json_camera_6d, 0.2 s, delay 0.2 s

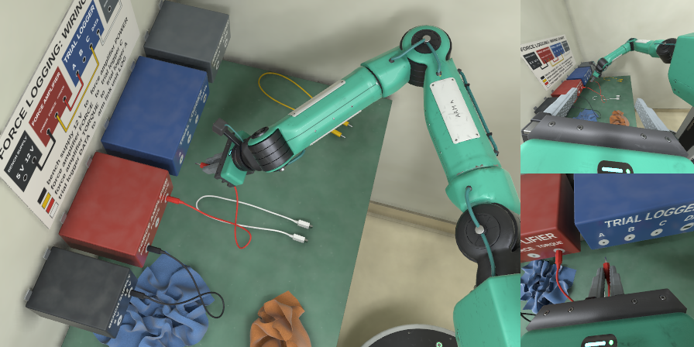R -113 -18 1358, -64 15 76, 28 -87 41, 11. L 2 416 820, 9 -77 63, 93 29 23, 110. Camera 2266, 0 -43 -90
{"right": {"position": [-0.113, -0.018, 1.358], "rotation": [-0.717, -0.474, -0.511, 0.283, -0.868, 0.408], "gripper": 0.011}, "left": {"position": [0.002, 0.416, 0.820], "rotation": [0.357, -0.561, -0.746, 0.929, 0.292, 0.226], "gripper": 0.110}}

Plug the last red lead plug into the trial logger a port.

{"right": {"position": [-0.140, -0.027, 1.362], "rotation": [-0.720, -0.468, -0.512, 0.274, -0.870, 0.410], "gripper": 0.000}, "left": {"position": [0.002, 0.416, 0.820], "rotation": [0.358, -0.561, -0.747, 0.929, 0.292, 0.227], "gripper": 0.110}}
